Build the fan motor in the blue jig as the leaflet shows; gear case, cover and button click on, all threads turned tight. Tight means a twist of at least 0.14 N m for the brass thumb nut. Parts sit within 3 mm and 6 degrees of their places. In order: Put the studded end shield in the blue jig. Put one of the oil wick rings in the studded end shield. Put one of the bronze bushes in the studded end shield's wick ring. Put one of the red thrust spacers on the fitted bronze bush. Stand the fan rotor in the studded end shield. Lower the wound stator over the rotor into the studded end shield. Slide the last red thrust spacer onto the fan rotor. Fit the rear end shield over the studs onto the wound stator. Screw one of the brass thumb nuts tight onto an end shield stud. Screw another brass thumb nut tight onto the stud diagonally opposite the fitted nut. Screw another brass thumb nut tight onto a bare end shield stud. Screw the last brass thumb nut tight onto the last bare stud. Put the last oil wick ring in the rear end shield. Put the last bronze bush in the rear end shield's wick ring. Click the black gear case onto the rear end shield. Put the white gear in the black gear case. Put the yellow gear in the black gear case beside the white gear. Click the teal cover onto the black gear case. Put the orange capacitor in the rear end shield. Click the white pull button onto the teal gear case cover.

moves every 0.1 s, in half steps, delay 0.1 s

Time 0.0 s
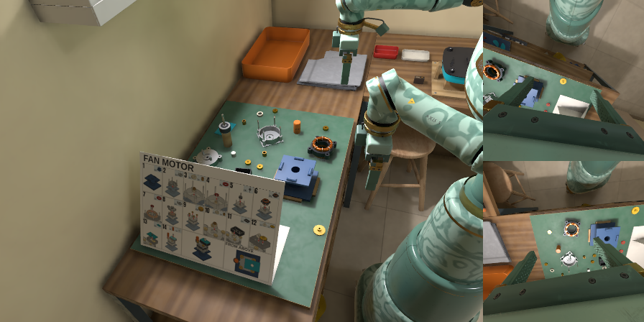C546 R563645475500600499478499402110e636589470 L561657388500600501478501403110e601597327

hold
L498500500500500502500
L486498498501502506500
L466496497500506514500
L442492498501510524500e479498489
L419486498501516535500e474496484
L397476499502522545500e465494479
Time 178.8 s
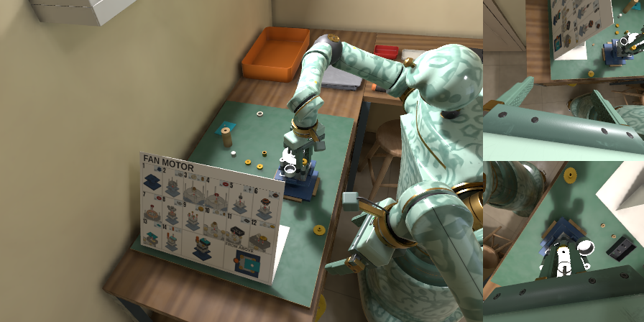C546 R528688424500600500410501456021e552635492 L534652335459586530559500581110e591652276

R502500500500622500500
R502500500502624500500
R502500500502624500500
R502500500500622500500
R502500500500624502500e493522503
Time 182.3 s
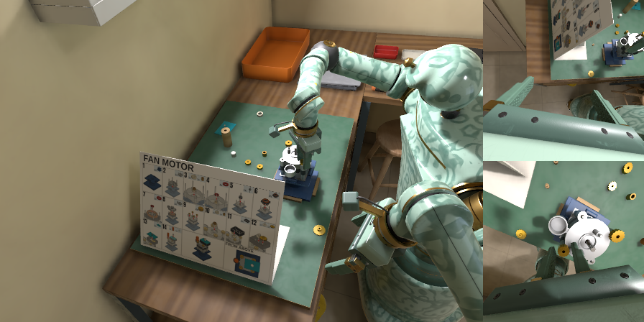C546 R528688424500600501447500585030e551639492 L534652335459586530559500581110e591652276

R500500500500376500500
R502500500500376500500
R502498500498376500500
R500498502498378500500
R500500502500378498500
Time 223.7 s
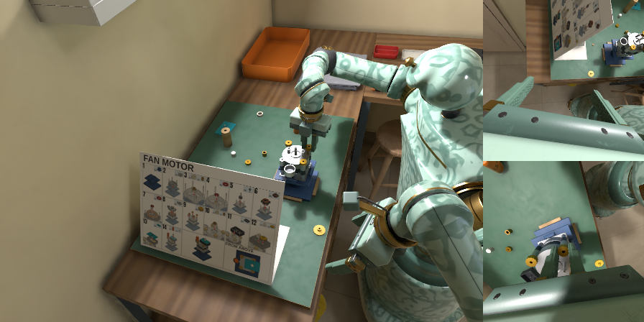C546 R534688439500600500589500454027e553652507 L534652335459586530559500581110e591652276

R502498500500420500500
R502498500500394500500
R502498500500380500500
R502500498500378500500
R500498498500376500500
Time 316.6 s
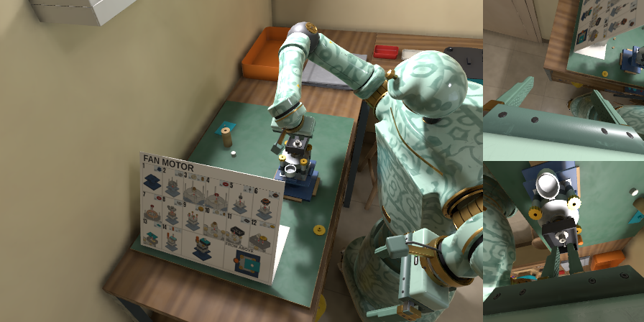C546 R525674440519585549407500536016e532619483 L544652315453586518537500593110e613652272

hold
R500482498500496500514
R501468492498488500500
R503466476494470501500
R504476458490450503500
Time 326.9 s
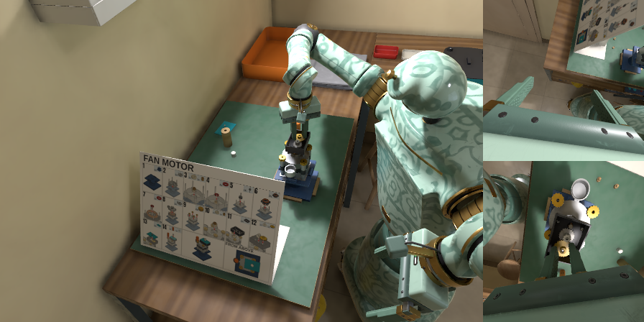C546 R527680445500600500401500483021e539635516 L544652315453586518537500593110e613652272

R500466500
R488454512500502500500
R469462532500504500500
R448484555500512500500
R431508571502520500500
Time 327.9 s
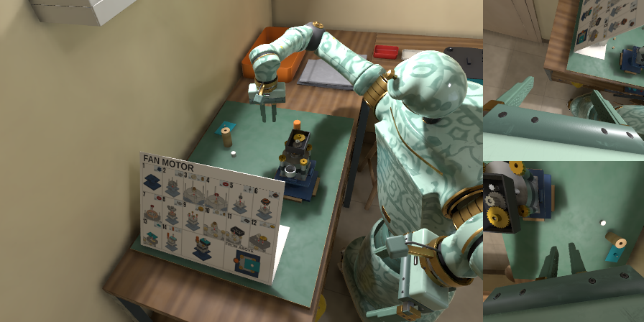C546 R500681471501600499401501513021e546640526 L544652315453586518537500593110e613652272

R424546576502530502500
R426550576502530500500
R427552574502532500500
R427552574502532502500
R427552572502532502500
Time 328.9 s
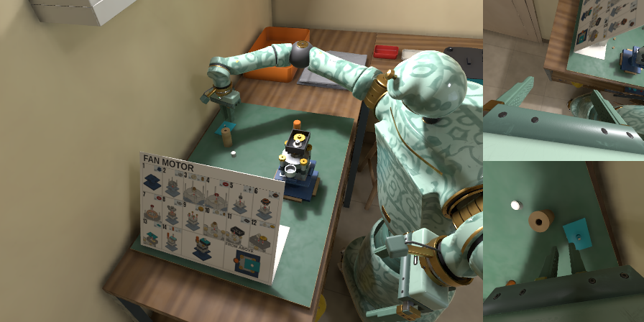C546 R464707506501600499419501559021e536651520 L544652315453586518537500593110e613652272

R472540526
R488526510
hold
R500502500
hold
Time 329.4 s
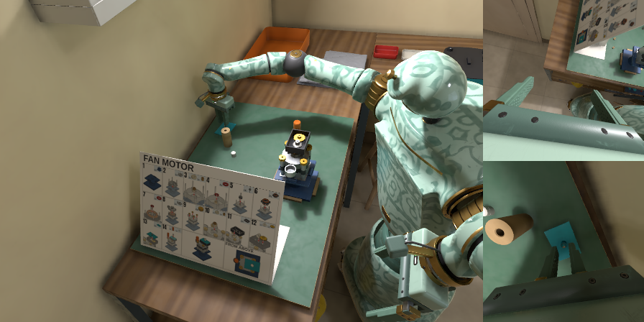C546 R459714511500600500421500562021e531656514 L544652315453586518537500593110e613652272

hold
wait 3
R502516502500502500511
R504532503
R504538503
R502528502
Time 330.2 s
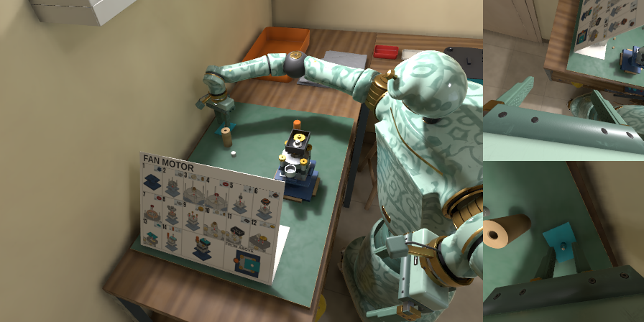C546 R459718511500600500422500562032e531658514 L544652315453586518537500593110e613652272

R502516500
hold
R502500500
hold
R502498500500500500468
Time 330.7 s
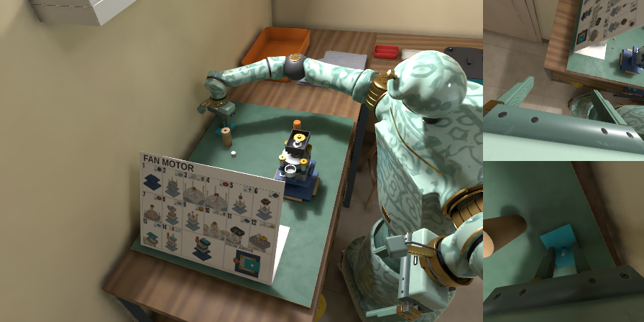C546 R459722512500600500422500562032e531660515 L544652315453586518537500593110e613652272

R500498500
hold
hold
R502494500
R502472500
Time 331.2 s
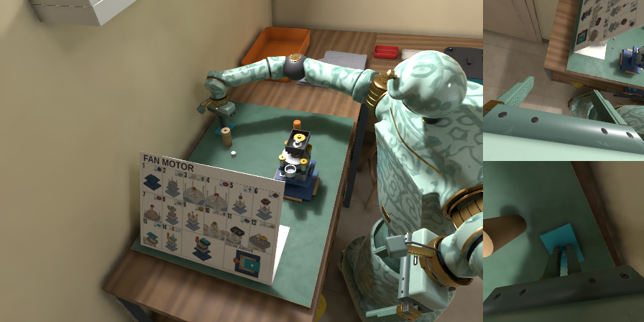C546 R459722512500600500422500562012e531660515 L544652315453586518537500593110e613652272

R502442500
R503412496
R503396494
R503390490
R506390487
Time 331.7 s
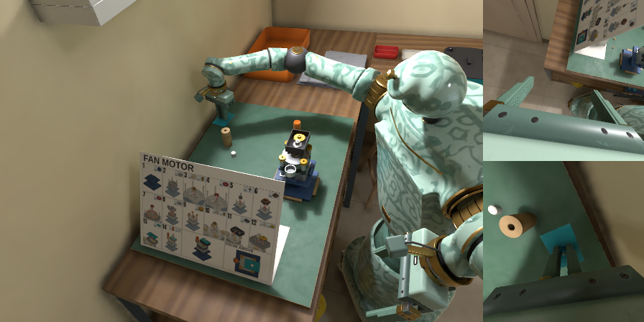C546 R459705511500600500422500562012e532652514 L544652315453586518537500593110e613652272

R511390479
R516392472
R524396463
R531402456
R540412447500498500500
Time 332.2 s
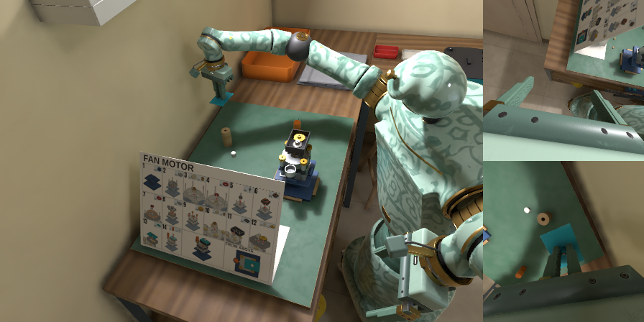C546 R463677505500600500422500562012e534638510 L544652315453586518537500593110e613652272

R547422438500496500500
R554436431500496500500
R561448426498494498500
R568460423498494498500
R574470420
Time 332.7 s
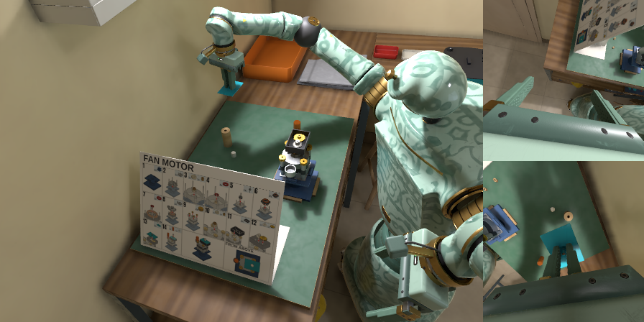C546 R475658489499600501420499560012e540627512 L544652315453586518537500593110e613652272

R576482420498496498500
R576492420498494498500
R578500420498494498500
R580506421500494500500
R582514421
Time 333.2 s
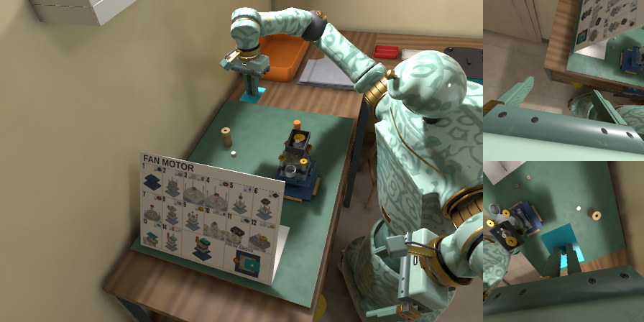C546 R495654469500600501417500556012e545625515 L544652315453586518537500593110e613652272

R580520423498496498500
R577530426498494498500
R577538428498494498500
R572550434
R565560443498496498500
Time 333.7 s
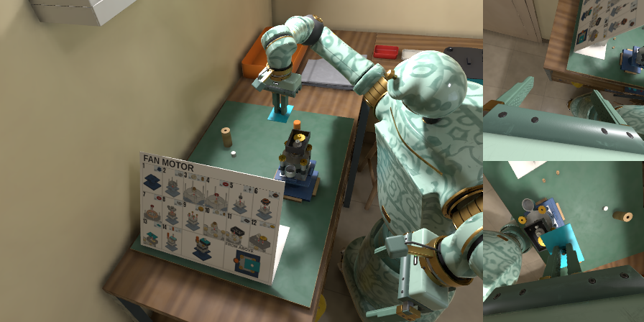C546 R517662448500600502415499552012e539629512 L544652315453586518537500593110e613652272

R544562462
R523554479
R509532491
R505512497498500500500
R502500500
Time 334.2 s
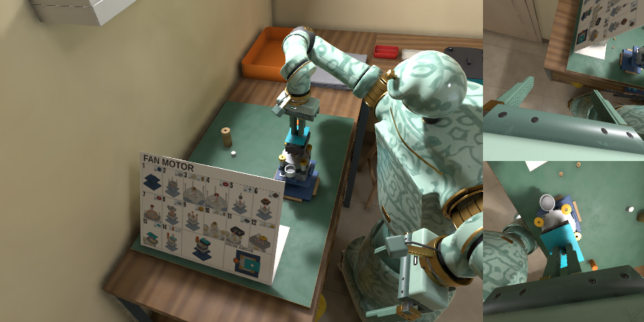C546 R525674441501600501414500551012e535635510 L544652315453586518537500593110e613652272

hold
hold
hold
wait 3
R502506500
R502512500
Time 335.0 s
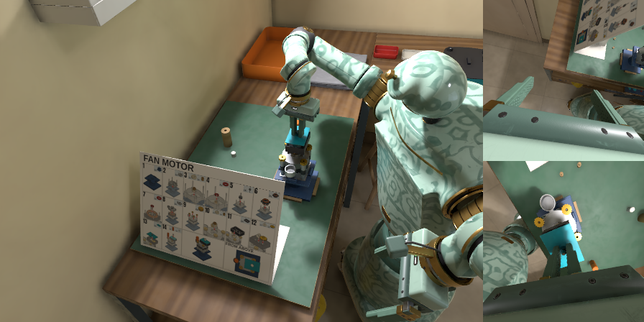C546 R525674441501600501414500551012e535635511 L544652315453586518537500593110e613652272

R502514500500502500500
R500512500
R500510500
R500508500
hold
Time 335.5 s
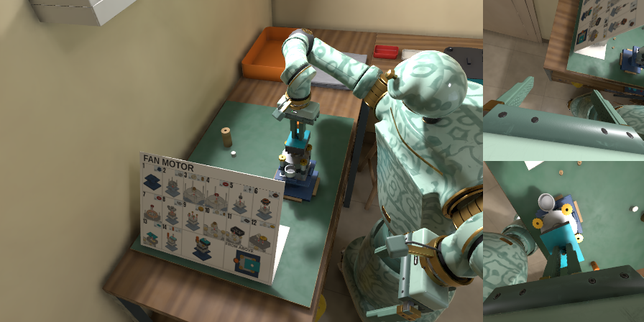C546 R525677441501600501414500551012e535637511 L544652315453586518537500593110e613652272

hold
hold
R500508500
R500512500
R500516500
R500520500
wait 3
R500506498
R500498498
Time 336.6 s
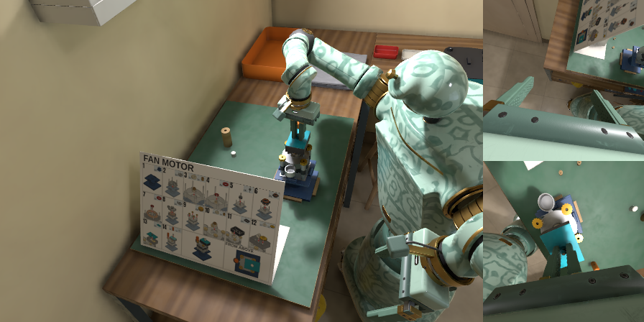C546 R525677441500600501414500552012e534637511 L544652315453586518537500593110e613652272

R500496498
R500494498
hold
hold
R500496500498498500533
hold
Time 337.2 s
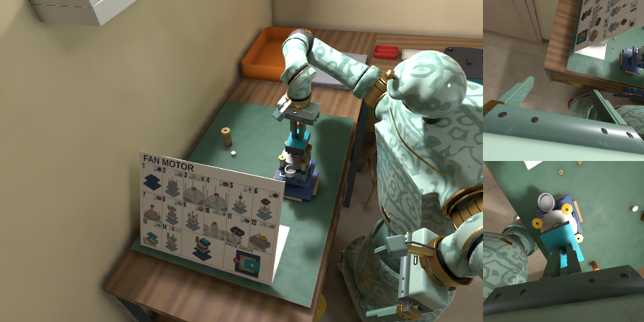C546 R525677441501600501414500551012e534637511 L544652315453586518537500593110e613652272

hold
hold
R502488500
R502468500
R501454504500502500500
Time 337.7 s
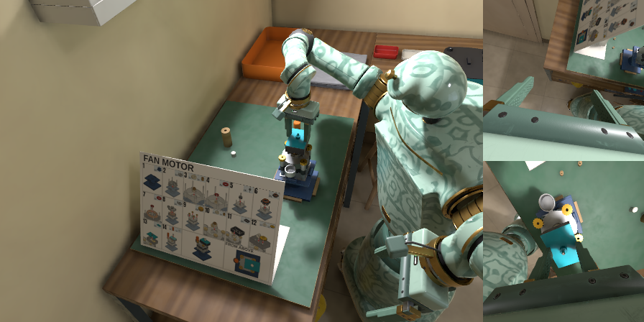C546 R525676441501600500414501551045e535636511 L544652315453586518537500593110e613652272

R502452516502504500500
R504470541504512499500
R508498570507526495500
R511526593507540493500
R511546603509550491500
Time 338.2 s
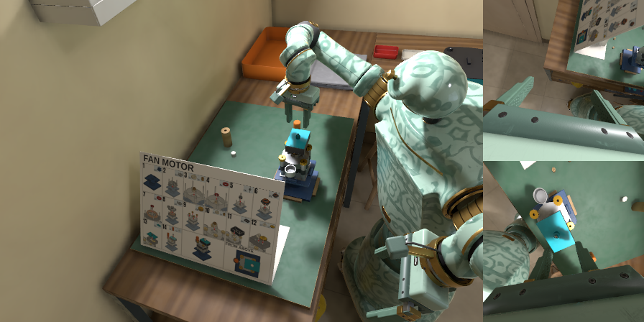C546 R526668449502600503419500559045e540633516 L544652315453586519537500593110e613652272

R513558603512554490500
R514564599512556488500
R512568597510556487500
R512570595508556487500
R513572591506556487500
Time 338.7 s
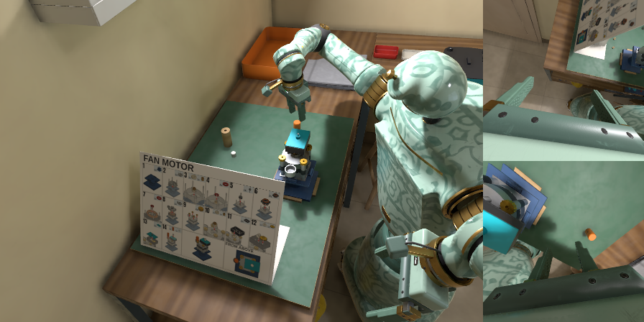C546 R528682474514599507455501589045e554646533 L544652315453586519537500593110e613652272

R513574589506556487500
R511572580504548488500
R508566570503534490500
R505554549503520494500
R502540527
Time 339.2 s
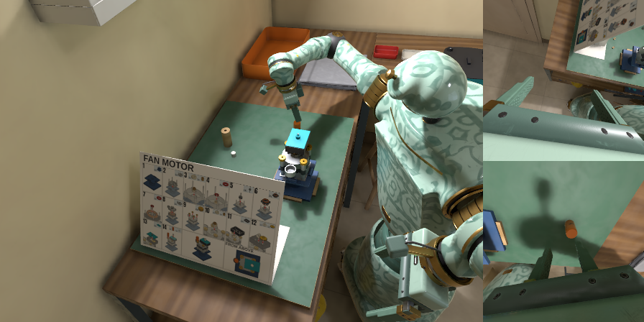C546 R531701496527596500497501600045e570659543 L544652315453586518537500593110e613652272

R503526508
R502510502
hold
hold
hold
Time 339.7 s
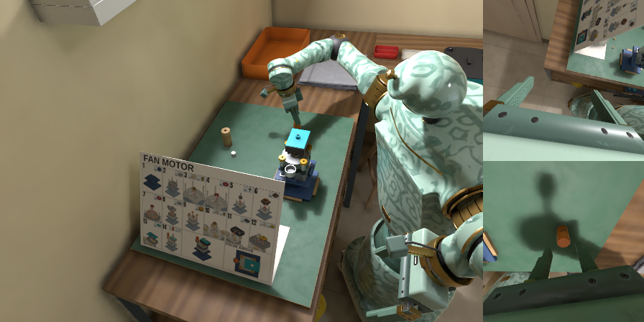C546 R531707499528596500500500600045e573661544 L544652315453586518537500593110e613652272

R500500500
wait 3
R502516500
R502532502
R502536502
R502530500
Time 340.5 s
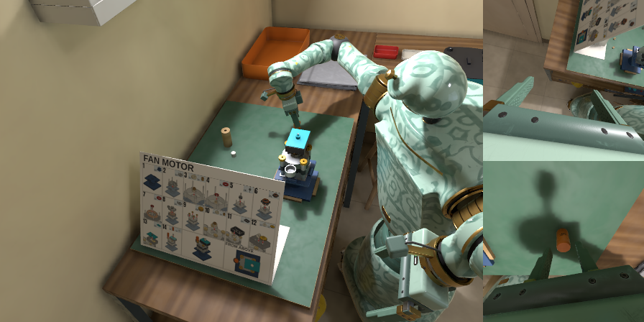C546 R531711500528596500500500600045e573662544 L544652315453586518537500593110e613652272

R502518500
hold
hold
hold
R500498500500500502495
hold
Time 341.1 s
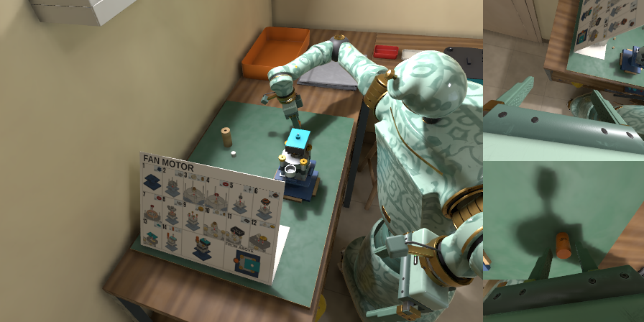C546 R531714500528596500500500600045e573663544 L544652315453586518537500593110e613652272

hold
R500500500500500500495
hold
R502500500500500500495
hold
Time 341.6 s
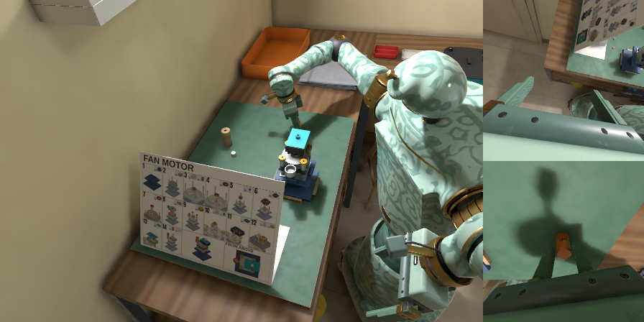C546 R531714500527596500500500600030e574663544 L544652315453586518537500593110e613652272

R502498500500500500495
hold
R500498500500500500495
hold
R500500500500500500495
R500486498
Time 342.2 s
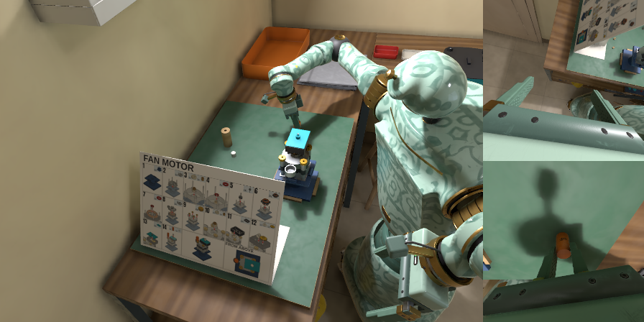C546 R531714500527596500500500600026e574663544 L544652315453586518537500593110e613652272

R500462498
R499432492500496500500
R499410480500492498500
R495402467500486498500
R492402454500482498500e451450477 Le500502500
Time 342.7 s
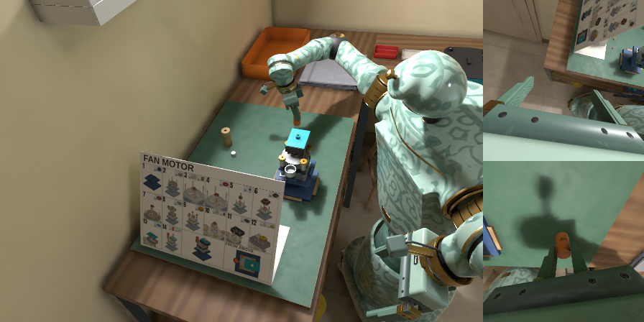C546 R531699497527596501497500600025e571660543 L544652315453586518537500593110e613652272

R492408444500480500500
R491414436500478500500
R488422428498478498500
R487426421498478498500e443428445
R486432417500478500500
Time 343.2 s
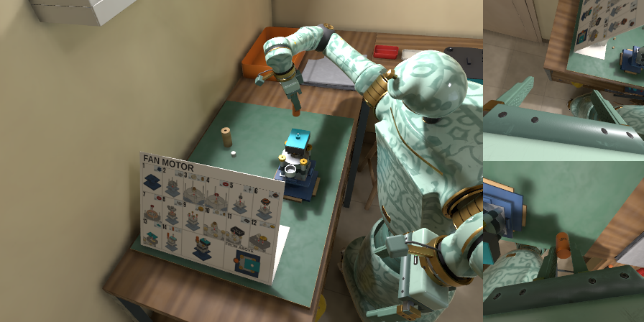C546 R528675479527596507476500597025e554642532 L544652315453586518537500593110e613653272

R486436413500478502500
R485442409498478500500e452436424
R485450407498478500500
R484456403500478500500
R482464400500478500500
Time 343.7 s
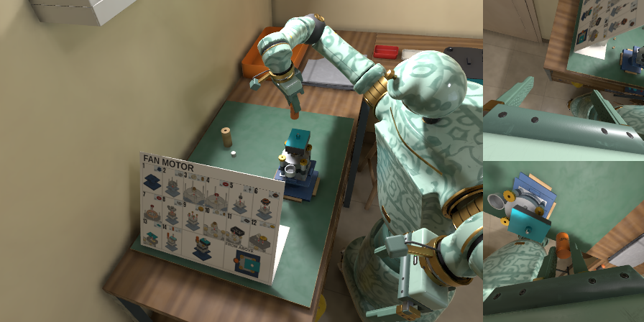C546 R525662458525596512459499591025e544628516 L544652315453586518537500593110e613653272

R480476398498478500500
R483488396498478502500
R482508400498478502500
R484532403500480500500
R485560421500484500500
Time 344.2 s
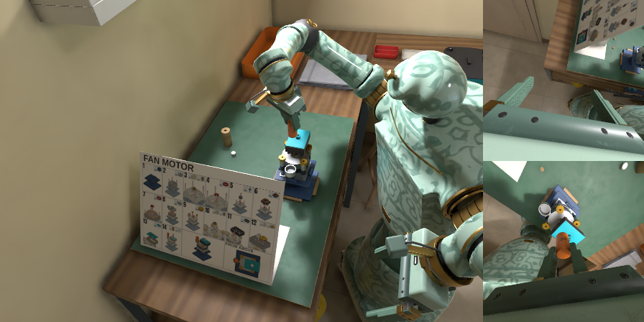C546 R520659431523596517441499581025e533620491 L544652315453586518537500593110e613653272

R487582448498488500500
R494582473498492502500
R497566492
R500538498
R500516500498500500500
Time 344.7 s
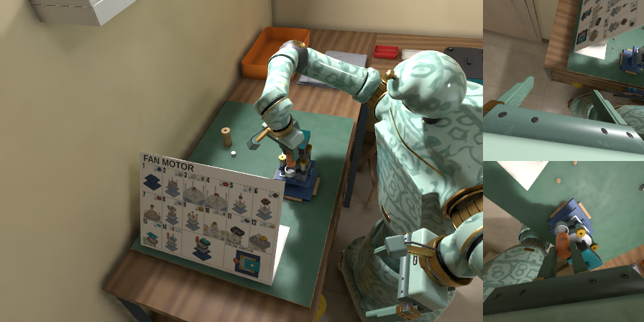C546 R518676421521596519435499576025e525630480 L544652315453586518537500593110e613653272

hold
hold
hold
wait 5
R500508500
R500516500
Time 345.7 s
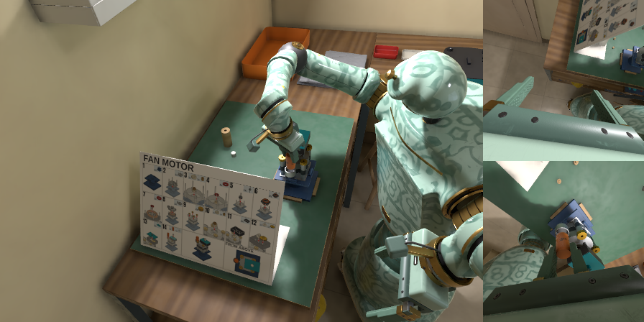C546 R518678421521596518435500576025e524632481 L544652315453586518537500593110e613653272

R500518500
R500512500
R502506500
hold
hold
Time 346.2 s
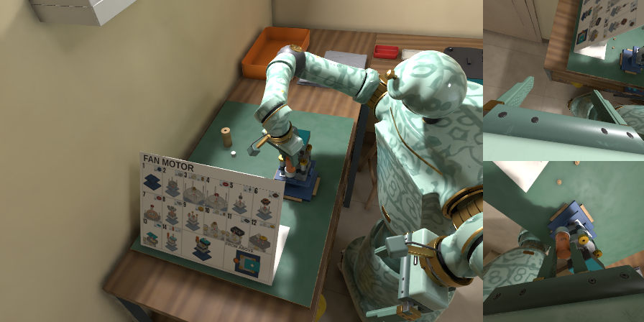C546 R518681421521596518435500576025e523634481 L544652315453586518537500593110e613653272

hold
hold
hold
R502498502
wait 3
R502508500
R502518500
R502518502
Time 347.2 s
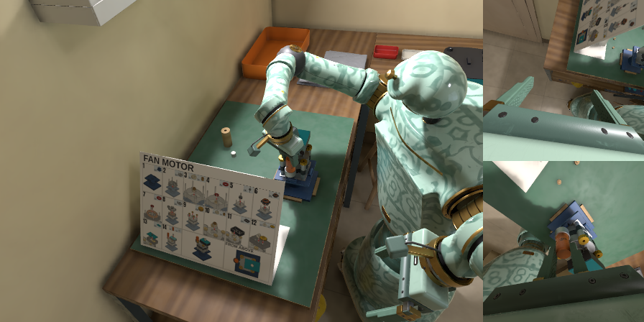C546 R518682421521596518435500576025e523635481 L544652315453586518537500593110e613653272

R502512502
R502506500
hold
hold
hold
R502502500500500500510
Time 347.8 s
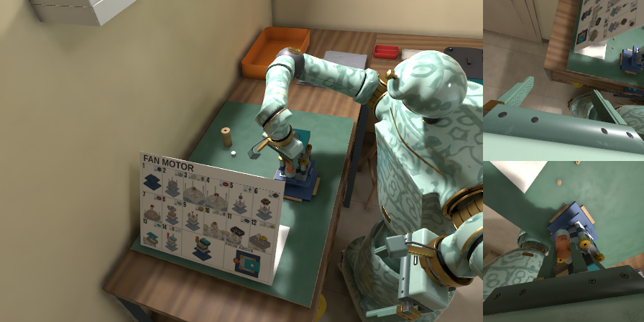C546 R518684421521596518435500576025e523637482 L544652315453586518537500593110e613653272

hold
hold
hold
R502486500
R500462500
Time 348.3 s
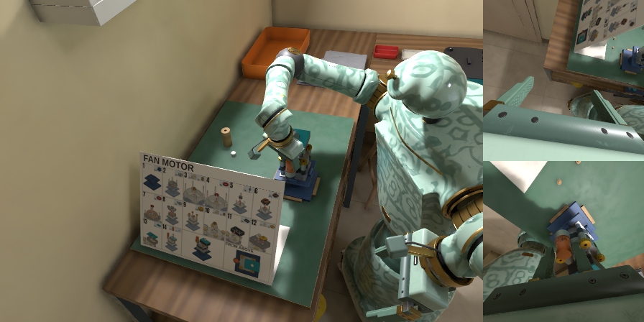C546 R518684421521596518435500576035e523637482 L544652315453586518537500593110e613653272

R495448507500502500500
R485448520500506500500
R466472541497520504500
R442502562495540507500
R428532576494558511500
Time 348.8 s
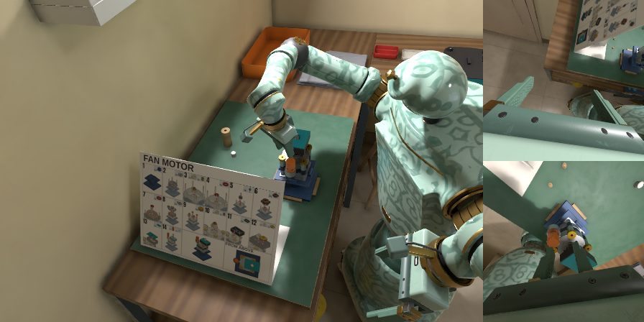C546 R511675428521597513447500585035e526632488 L544652315453586519537500593110e613653272

R425548582496568512500e505558579 Le498500500
R426556580496572514500
R426562580498572516500
R426564580502572516500
R426568580504574515500
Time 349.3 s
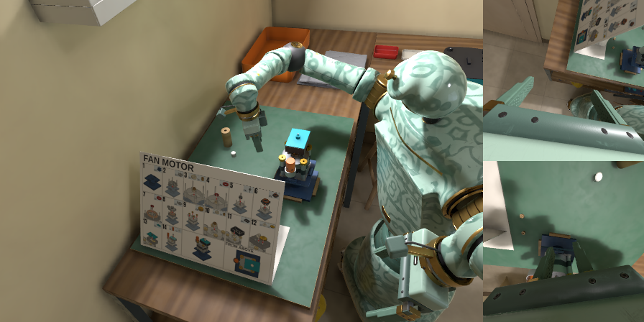C546 R493688447514599500502500600035e528644504 L544652315453586519537500593110e613653272

R428570578504572515500
R428572576506572515500
R435568571506562513500
R442564562505546509500
R459554547503526507500
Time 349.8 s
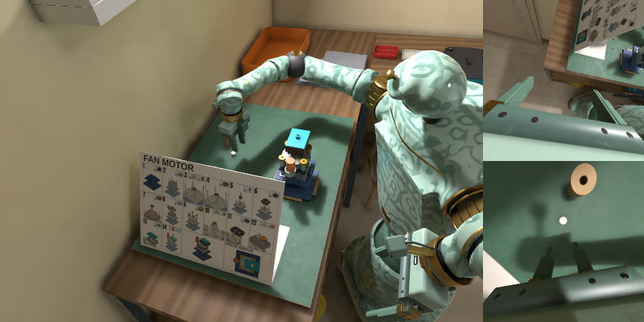C546 R475706467502600498559500581035e530656512 L544652315453586518537500593110e613653272

R476542525503512505500
R491526509
hold
hold
hold
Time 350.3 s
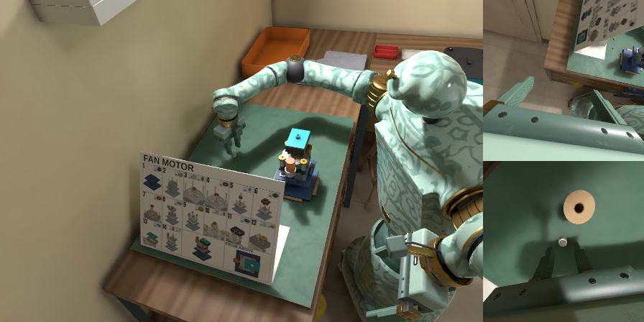C546 R470715472500600500566500575035e530661513 L544652315453586518537500593110e613653272

hold
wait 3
R497516504
R493532505
R495538505
R498530502
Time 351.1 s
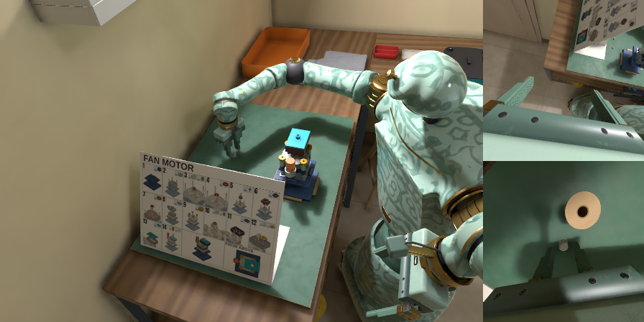C546 R469719472500600500565500576035e530663513 L544652315453586518537500593110e613653272

R502518502
R502506500
hold
hold
R500498500500500500464
hold
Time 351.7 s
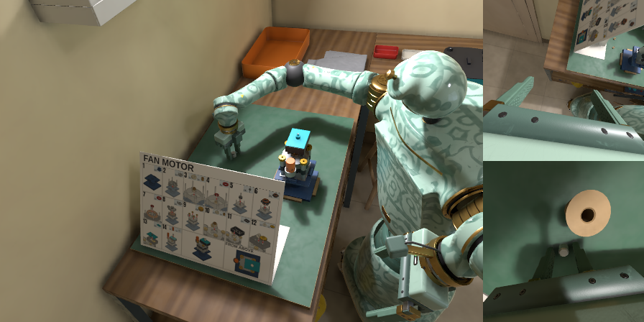C546 R469722472500600500566500576035e530665513 L544652315453586518537500593110e613653272

hold
hold
R504490499
R508474497
R522454489500496500500
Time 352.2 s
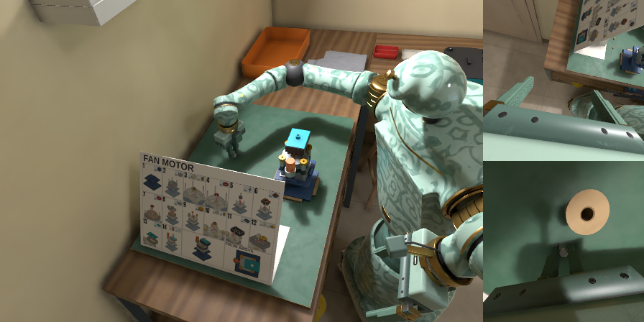C546 R469721472500600500565500576017e530665513 L544652315453586518537500593110e613653272

R542436478500488500500
R559426466500480500500
R568422461500474498500
R573422460500470498500
R575422458498468498500
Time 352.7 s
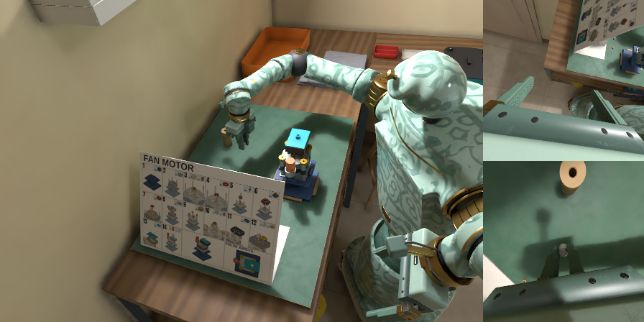C546 R484702464499600500551500586017e534655517 L544652315453586518537500593110e613653272

R577424459498468498500
R577424457500468498500
R577424457500466498500
R577424455500466498500
R579428455500468498500
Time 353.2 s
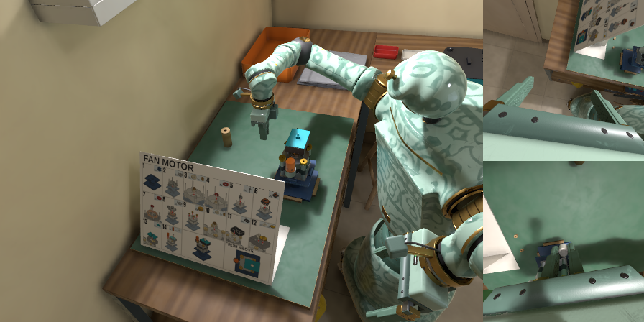C546 R504682453499600501523500597017e536645516 L544652315453586518537500593110e613653272

R582430453500468498500
R579436455498470498500
R577444457498476498500
R562466465500486498500
R540492475500494498500
